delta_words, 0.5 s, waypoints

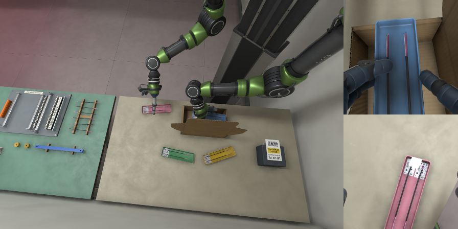R -144 874 407, -32 90 -29, -43 14 89, 126, tips 0 -75 146, 12 74 147, -12 74 147. L 216 873 307, 61 79 -6, -25 11 -96, 40, tips 0 30 145, 12 -18 143, -12 -36 147. Base. Camera 995, -1 94 35, 100 1 0

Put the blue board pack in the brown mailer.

R right 0 tipaway 0 L left 17 down 13 near 3 tipaway 0 close 10t500500500i500493502m500510498 B500500500
